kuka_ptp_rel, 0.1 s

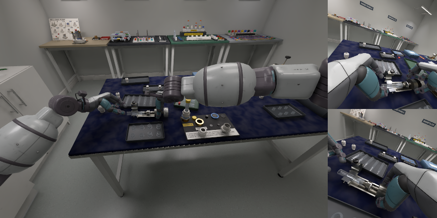R joints 128 33 -107 106 51 -57 90, 790 19 32, -1 20 -98, 100 3 0, 24, tips 21 26 153, 22 86 155, 9 56 78. L joints 62 50 -24 106 74 -50 45, 782 206 64, 2 -77 -64, -100 -3 0, 18, tips 21 -31 153, 23 -85 155, 9 -54 93. Torso joints 306. Base. Head -1 40. Camera 256 -2 504, 76 -2 -65, -2 -100 0

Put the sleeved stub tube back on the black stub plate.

R: GRIP(8.8)
L: PTP_REL {A1 -0.18, A2 -0.29, A3 -0.18, A4 -0.25, A5 -0.24, A6 0.27, A7 -0.22}
L: GRIP(18.1)
